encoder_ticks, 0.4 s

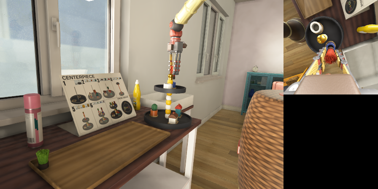R joints 36 36 20 62 0 62 -103, 625 -424 307, -1 1 -100, 92 -39 -1, 33. Torso joints 328. Base. Camera 198 611 361, 53 -83 -19, -84 -54 4
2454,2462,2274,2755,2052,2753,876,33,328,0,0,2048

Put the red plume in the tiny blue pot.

2454,2462,2280,2760,2053,2737,876,31,328,0,0,2048
